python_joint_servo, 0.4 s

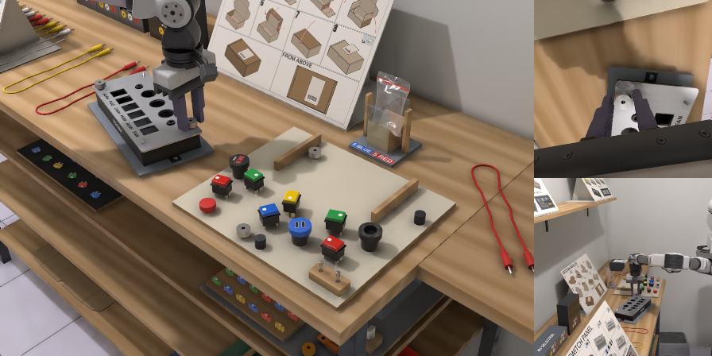R joints -60 106 95 118 78 78 -146, 668 12 67, 0 1 -100, -100 1 0, 29. Torso joints 632. Base. Camera -36 -823 736, 59 54 -60, 66 -75 -4
arm.servo_j([-1.054, 1.852, 1.663, 2.065, 1.364, 1.368, -2.541])
arm.gripper.move(0.029)
torso.move(0.632)
base.move(0.000, 0.000, 0.000)

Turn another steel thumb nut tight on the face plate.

arm.servo_j([-1.053, 1.852, 1.663, 2.064, 1.363, 1.369, -2.543])
arm.gripper.move(0.000)
